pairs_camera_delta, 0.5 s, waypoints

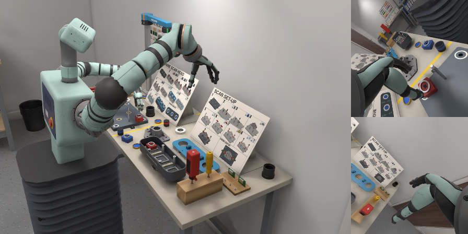R 93 -119 1163, -1 89 46, 87 -22 45, 81, tips 13 -10 103, 18 89 104, 3 90 105. L -217 -58 1942, 0 90 44, -41 -41 82, 60, tips 13 -3 105, 18 -75 105, 4 -76 106. Base. Camera 1746, 1 -89 -46

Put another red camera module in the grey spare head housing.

R: position x=+0 y=+0 z=+0 thumb thumb_x=+0 thumb_y=+0 thumb_z=+0 index index_x=+0 index_y=+0 index_z=+0 middle middle_x=+0 middle_y=+0 middle_z=+0 | L: position x=+0 y=+58 z=+34 rotation rx=+0.7 ry=+2.6 rz=+1.9 thumb thumb_x=+0 thumb_y=+0 thumb_z=+0 index index_x=+0 index_y=+0 index_z=+0 middle middle_x=+0 middle_y=+0 middle_z=+0
